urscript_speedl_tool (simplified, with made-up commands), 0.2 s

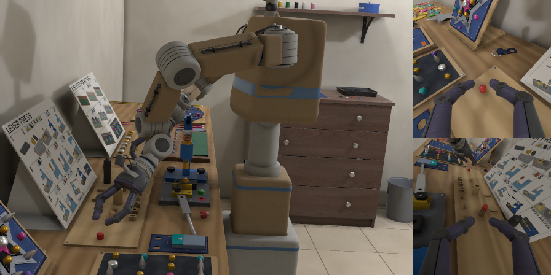R -184 478 1588, -37 48 -80, -93 -26 27, 25, tips 0 -21 145, 0 20 146. L -223 509 1181, -49 59 -64, -80 0 61, 27, tips 0 22 146, 0 -22 146. Base. Camera 562, 1 24 97, 100 -5 0

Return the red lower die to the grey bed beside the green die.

right: speedl(in_tool([0.000, 0.000, 0.000, 0.00, 0.00, 0.00]), a=5)
right: rq_move(201)
right: set_thumb([0.000, 0.000, 0.000])
right: set_index([0.000, 0.000, 0.000])
left: speedl(in_tool([-0.021, -0.006, 0.037, -0.01, 0.08, 0.01]), a=5)
left: rq_move(201)
left: set_thumb([0.000, 0.000, 0.000])
left: set_index([0.000, 0.000, 0.000])
set_base([0.000, 0.000, 0.00])
